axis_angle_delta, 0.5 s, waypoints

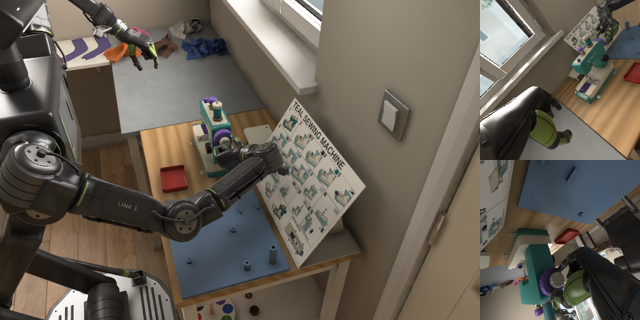R 501 75 169, 0 100 0, -70 0 -71, 23, tips 15 20 124, 15 73 126, 6 44 71, -10 41 62, -22 40 56. L 331 494 256, 16 -7 -99, -89 42 -17, 29, tips 15 -16 124, 15 -77 125, 6 -43 74, -10 -40 66, -21 -39 60. Base. Camera 258 -878 930, 22 73 -64, 95 -30 -1

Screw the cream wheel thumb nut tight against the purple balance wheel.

right position: 0.0 -0.1 0.0; rotation: 0.00 -1.00 0.00 47.9; gripper: 2.3; thumb: -0.1 0.0 0.0; index: 0.0 0.0 0.0; middle: 0.0 0.0 0.3; ring: 0.0 0.0 0.4; little: 0.0 0.0 0.3
left position: 0.0 0.0 0.0; thumb: 0.0 0.1 0.0; index: 0.0 0.0 0.0; middle: 0.0 0.0 0.0; little: 0.0 0.0 0.0
base: 0.0 0.0 0.0
